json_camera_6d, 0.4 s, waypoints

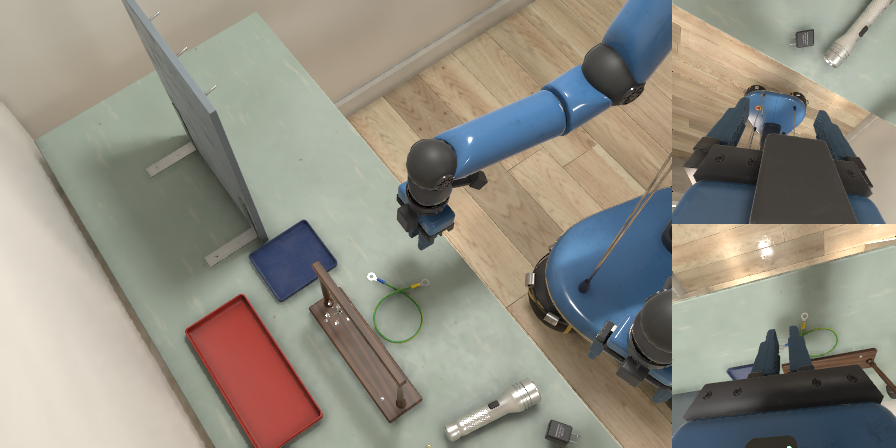R 147 20 1353, 3 48 87, 52 74 -43, 18. L 425 213 1143, 9 43 90, -77 -54 34, 94. Base. Camera 1338, -9 -43 -90
{"right": {"position": [0.147, 0.020, 1.353], "rotation": [0.852, -0.469, 0.233, 0.523, 0.739, -0.426], "gripper": 0.018}, "left": {"position": [0.425, 0.213, 1.143], "rotation": [-0.634, 0.720, -0.281, -0.768, -0.544, 0.339], "gripper": 0.094}, "base": [0.000, 0.000, 0.000]}

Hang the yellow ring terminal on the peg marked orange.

{"right": {"position": [0.132, 0.091, 1.380], "rotation": [0.950, -0.255, 0.178, 0.310, 0.823, -0.476], "gripper": 0.018}, "left": {"position": [0.425, 0.213, 1.143], "rotation": [-0.634, 0.720, -0.281, -0.768, -0.544, 0.339], "gripper": 0.094}, "base": [0.000, 0.000, 0.000]}
